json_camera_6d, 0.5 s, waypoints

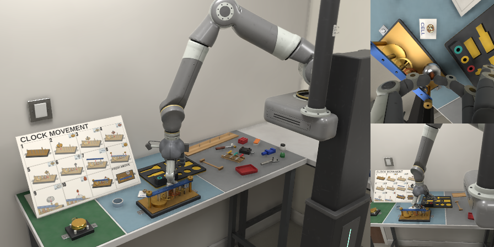R -52 218 1373, -1 94 33, 9 -33 94, 6, tips 0 -16 156, 30 119 162, 0 13 158, -30 121 160. Camera 1599, 0 -94 -34
{"arm": {"position": [-0.052, 0.218, 1.373], "rotation": [-0.995, -0.039, 0.087, 0.095, -0.332, 0.938], "gripper": 0.006, "thumb": [0.000, -0.016, 0.156], "index": [0.030, 0.119, 0.162], "middle": [0.000, 0.013, 0.158], "ring": [-0.030, 0.121, 0.160]}}

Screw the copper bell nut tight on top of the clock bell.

{"arm": {"position": [-0.050, 0.238, 1.381], "rotation": [-0.922, -0.131, 0.366, 0.388, -0.310, 0.868], "gripper": 0.000, "thumb": [0.000, -0.013, 0.156], "index": [0.030, 0.121, 0.161], "middle": [0.000, 0.006, 0.158], "ring": [-0.030, 0.118, 0.163]}}
